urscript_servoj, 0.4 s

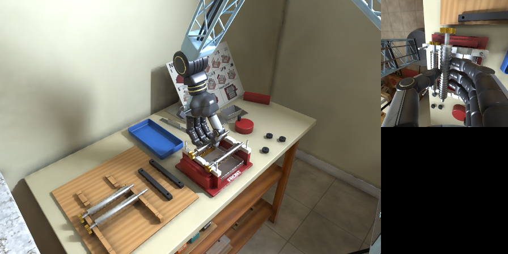R joints -10 46 -15 102 17 53 -4, 643 4 138, -32 6 -95, 93 -17 -32, 19, tips 0 -21 175, 30 21 178, 0 20 179, -30 20 178. Torso joints 647. Base. Camera 274 586 697, 50 -64 -59, -80 -60 -3
servoj([-0.1710, 0.7973, -0.2559, 1.7810, 0.2891, 0.9314, -0.0766])
rq_move(224)
set_thumb([0.000, -0.021, 0.175])
set_index([0.030, 0.021, 0.178])
set_middle([0.000, 0.020, 0.179])
set_ring([-0.030, 0.020, 0.178])
set_torso([0.647])
set_base([0.000, 0.000, 0.0000])

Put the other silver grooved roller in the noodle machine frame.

servoj([-0.1247, 0.8473, -0.2567, 1.7448, 0.2754, 0.9755, -0.1093])
rq_move(248)
set_thumb([0.000, -0.002, 0.168])
set_index([0.030, 0.010, 0.174])
set_middle([0.000, 0.008, 0.175])
set_ring([-0.030, 0.010, 0.175])
